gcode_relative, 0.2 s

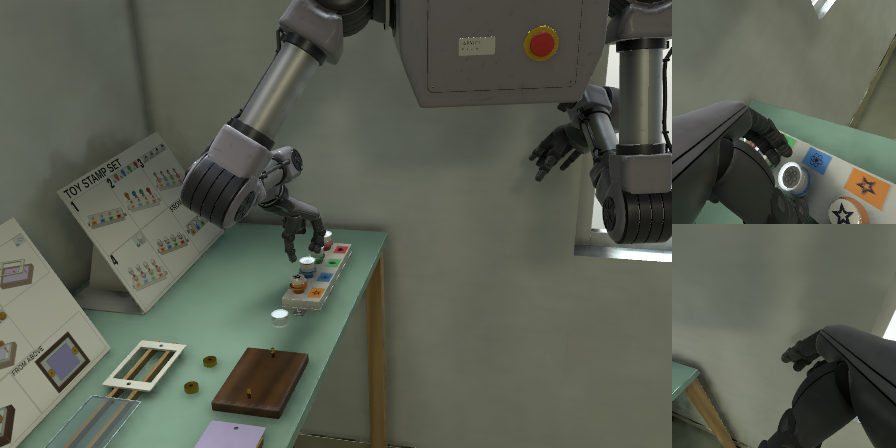R 362 -178 232, 10 57 -81, 98 -19 -1, 96, tips 15 -12 123, 26 105 124, 5 106 125, -16 106 122, -40 102 103. L 288 321 92, 0 1 -100, -72 69 1, 47, tips 15 -15 124, 23 -77 125, 5 -78 125, -11 -41 61, -27 -38 55. Base. Camera -1129 215 759, 92 2 -39, 1 -100 -4

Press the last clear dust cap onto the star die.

T2 G91 G1 X-32.0 Y10.5 Z3.6 A-0.4 B0.1 C9.8 S51.3
T2 M100 (middle) 0.0 1.1 0.1
T2 M100 (ring) 0.3 0.3 2.9
T2 M100 (little) -0.6 -0.3 2.1
